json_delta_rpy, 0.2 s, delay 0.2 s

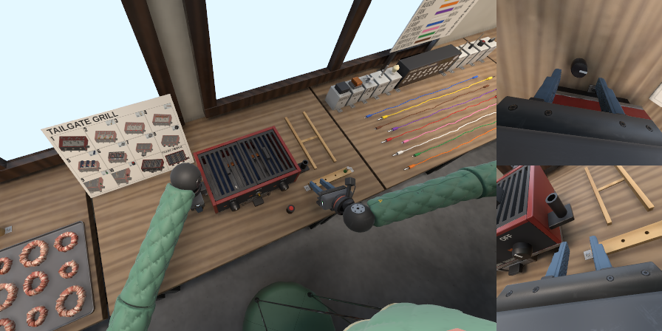R 530 -232 97, 84 -1 -54, -10 -99 -14, 36. L 656 208 66, 0 0 -100, 100 -1 0, 60. Base. Camera 330 186 905, 41 -23 -88, -41 -91 4

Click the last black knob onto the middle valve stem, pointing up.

{"right": {"position": {"x": 2.1, "y": -34.3, "z": 2.9}, "rotation": {"roll": 0.8, "pitch": 12.4, "yaw": -1.3}}, "left": {"position": {"x": 0.3, "y": 0.4, "z": -0.3}}}
